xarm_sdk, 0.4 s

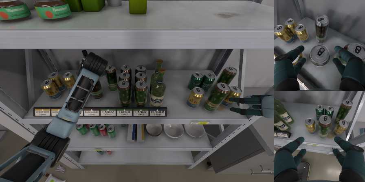R 416 -404 207, 70 9 -71, 14 -99 0, 75, tips 19 -46 131, 19 46 131, -19 46 131, -19 -45 131. L 631 234 175, 61 41 -67, 56 -83 0, 76, tips 19 46 131, 19 -46 131, -19 -46 131, -19 47 131. Base. Head 0 45. Camera 135 -2 556, 70 0 -71, 0 -100 0
right.set_servo_cartesian([416.4, -404.0, 207.2, 179.8, -45.0, 8.0])
right.set_gripper_position(573)
right.move_thumb(18.9, -45.8, 130.6)
right.move_index(18.6, 45.6, 131.1)
right.move_middle(-18.6, 45.9, 130.9)
right.move_ring(-18.6, -45.3, 131.3)
left.set_servo_cartesian([631.5, 234.2, 175.3, 179.8, -47.8, 34.3])
left.set_gripper_position(582)
left.move_thumb(18.9, 46.3, 130.7)
left.move_index(18.6, -46.3, 131.0)
left.move_middle(-18.6, -45.9, 131.1)
left.move_ring(-18.6, 46.7, 131.1)
base.move(0.0, 0.0, 0.0)
head.move(0.0, 45.1)

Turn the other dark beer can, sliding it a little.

right.set_servo_cartesian([416.2, -404.0, 207.3, 179.7, -45.0, 8.0])
right.move_index(18.6, 44.9, 131.1)
right.move_middle(-18.6, 45.8, 130.9)
right.move_ring(-18.6, -45.5, 131.3)
left.set_servo_cartesian([670.2, 260.7, 205.8, 179.5, -55.5, 29.0])
left.set_gripper_position(579)
left.move_thumb(19.0, 46.0, 130.7)
left.move_index(18.6, -47.1, 130.9)
left.move_middle(-18.6, -46.6, 130.4)
left.move_ring(-18.6, 46.5, 131.1)
base.move(0.0, -0.1, 0.0)
head.move(0.0, 45.0)
